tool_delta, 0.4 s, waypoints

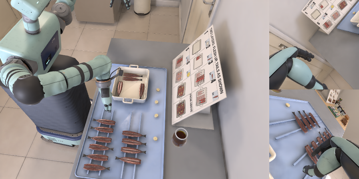R -118 761 457, -1 100 6, 8 6 -100, 18, tips 13 18 105, 12 60 105, 5 37 62. L -87 602 1016, 0 100 0, -98 0 20, 81, tips 13 10 103, 18 -89 104, 3 -90 105. Base. Camera 827, 0 81 59, 100 0 0

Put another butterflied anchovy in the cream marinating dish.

R476550516493502530499t500500500i500500500m500500500 L500500500 B500500500
